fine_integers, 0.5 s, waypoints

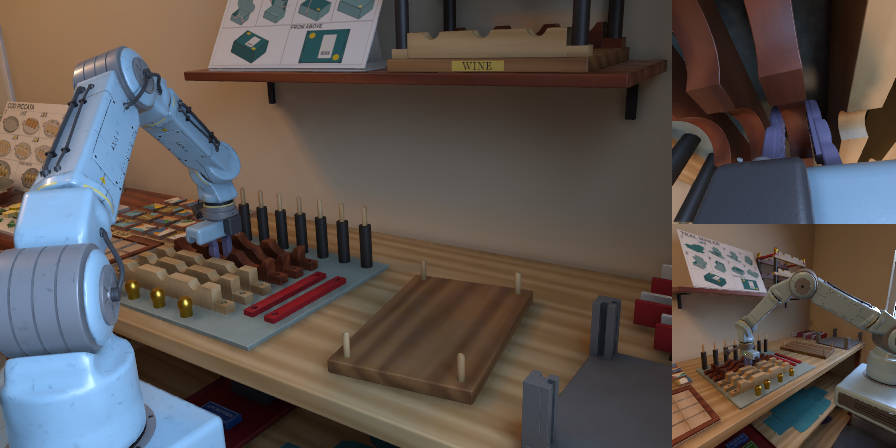R 587 325 30, 0 -1 -100, -100 0 0, 21. Camera -258 -655 492, 74 60 -30, 61 -79 -6
58687,32457,2989,22194,-22205,122,2113

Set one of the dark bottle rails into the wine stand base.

58323,28304,8134,20933,-23340,5,35
